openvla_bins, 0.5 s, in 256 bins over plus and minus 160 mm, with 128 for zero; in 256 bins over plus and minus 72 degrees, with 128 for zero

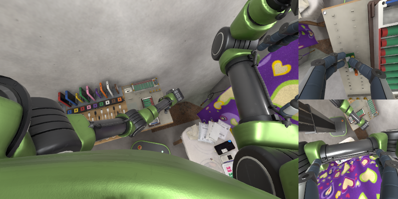R 244 -49 233, 0 41 91, 17 -90 40, 126, tips 0 -75 146, 12 74 147, -12 74 147. L 115 66 988, 7 40 91, -100 3 6, 7, tips 0 9 142, 12 -14 146, -12 -15 146. Base. Head 10 66. Camera 1815, 0 -41 -91

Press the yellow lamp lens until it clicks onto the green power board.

128 128 128 128 128 128 255 128 128 128 128 128 128 128 128 128 127 128 130 128 128 128 51 128 133 130 128 128 128 128 128 128 128 128 128 128 128
